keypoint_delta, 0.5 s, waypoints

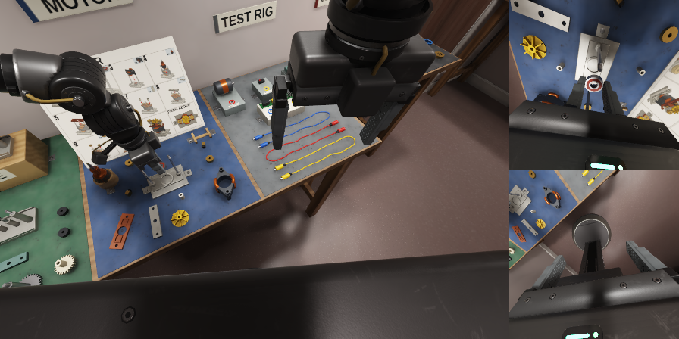R 90 218 186, 0 100 0, 100 0 7, 110. L -279 529 341, 9 99 4, -47 1 88, 31. Base. Camera 622, 0 85 53, 100 0 0

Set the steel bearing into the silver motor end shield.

R501500499 L498533493503500497498501505 B500500500
